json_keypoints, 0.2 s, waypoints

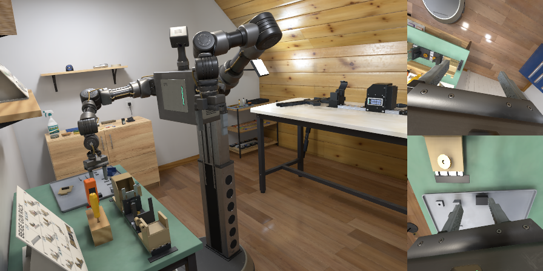R 536 -179 964, -1 0 -100, 100 6 -1, 57. L 353 513 1282, 0 0 -100, 0 100 0, 110. Base. Camera 995 1217 1527, -62 -73 -27, -74 67 -9
{"right": {"points": [537.1, -178.4, 1084.0, 497.8, -180.8, 964.3, 574.7, -176.2, 963.8]}, "left": {"points": [353.4, 513.0, 1401.7, 353.4, 578.0, 1281.6, 353.4, 448.0, 1281.7]}, "base": [0.0, 0.0, 0.000]}

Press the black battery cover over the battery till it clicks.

{"right": {"points": [548.3, -202.4, 1045.4, 509.8, -198.6, 925.4, 587.1, -206.8, 925.5]}, "left": {"points": [353.0, 513.2, 1401.6, 353.0, 578.1, 1281.6, 353.0, 448.1, 1281.6]}}
